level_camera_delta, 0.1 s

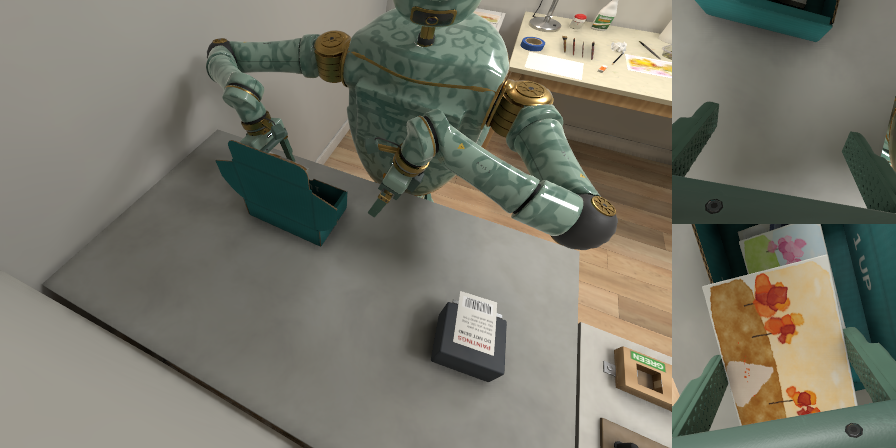R -149 588 620, 26 96 -14, -52 2 -85, 89. L 113 563 505, -28 95 15, 46 0 89, 99. Base. Camera 707, 0 80 60, 100 0 0

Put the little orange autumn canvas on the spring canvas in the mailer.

R535504457499494500494 L500500499500500500500 B500500500
